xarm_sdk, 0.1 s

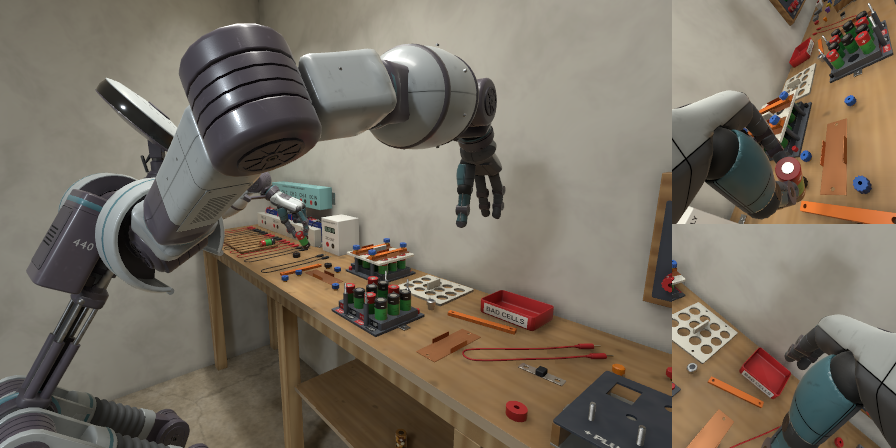R 583 -636 312, 0 0 -100, 100 0 0, 119, tips 21 -14 152, 30 130 154, 6 130 155. L 670 76 153, 24 -12 -96, -35 91 -20, 11, tips 21 -39 153, 23 -83 155, 9 -56 78. Base. Camera -193 -966 464, 70 69 -20, 70 -72 -3
right.set_servo_cartesian([582.8, -636.3, 311.9, -179.9, 0.1, 90.0])
right.set_gripper_position(850)
right.move_thumb(21.3, -13.5, 151.9)
right.move_index(30.0, 129.6, 153.6)
right.move_middle(5.7, 130.3, 154.5)
left.set_servo_cartesian([670.0, 76.3, 153.2, -168.2, 10.2, -156.9])
left.set_gripper_position(76)
left.move_thumb(21.4, -38.6, 152.7)
left.move_index(22.8, -83.1, 154.6)
left.move_middle(8.8, -56.2, 78.3)
base.move(0.0, 0.0, 0.0)

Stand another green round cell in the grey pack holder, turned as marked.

right.set_servo_cartesian([582.6, -636.6, 311.7, -180.0, 0.0, 90.0])
left.set_servo_cartesian([656.0, 15.7, 158.9, -169.8, 2.9, -154.6])
left.set_gripper_position(0)
left.move_thumb(23.3, -61.5, 145.3)
left.move_index(26.5, -59.7, 147.7)
left.move_middle(8.8, -56.2, 78.2)
